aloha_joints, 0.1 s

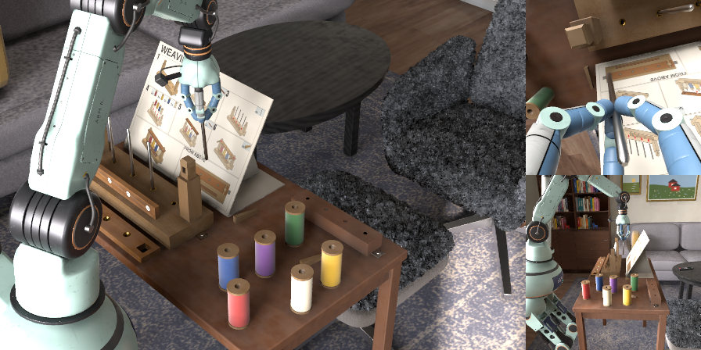R joints -24 19 95 -4 58 -22, 448 200 270, 1 0 -100, 67 74 0, 3, tips 0 -8 146, 9 5 148, -8 5 148. Torso joints 268. Base. Camera -518 -1058 1229, 55 60 -58, 74 -68 0
[-0.424, 0.330, 1.662, -0.076, 1.013, -0.380, 0.02, 0.000, -0.008, 0.146, 0.009, 0.005, 0.148, -0.008, 0.005, 0.148, 0.268, 0.000, 0.000, 0.000]

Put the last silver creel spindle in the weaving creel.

[-0.513, 0.294, 1.751, -0.083, 0.970, -0.259, 0.00, 0.000, -0.005, 0.143, -0.003, 0.001, 0.142, 0.006, 0.000, 0.140, 0.268, 0.000, 0.000, 0.000]
